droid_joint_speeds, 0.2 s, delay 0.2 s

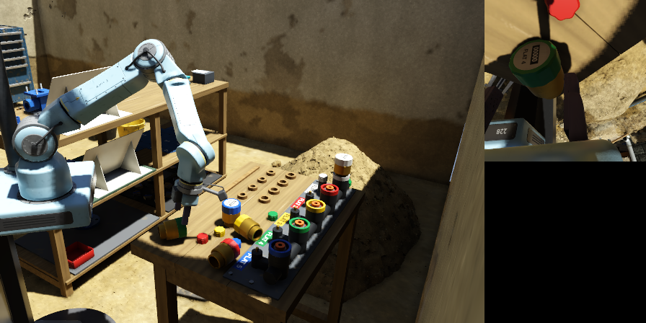R joints -4 55 -53 108 -119 -60 -62, 448 -262 77, -18 -3 -98, 11 -99 0, 71. Torso joints 583. Base. Camera 341 -1201 674, 25 88 -41, 97 -26 3

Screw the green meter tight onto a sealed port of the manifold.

[0.07, 0.15, 0.16, 0.07, 0.14, 0.26, -0.21, 0.02, 0.001, 0.000, 0.000, 0.00]
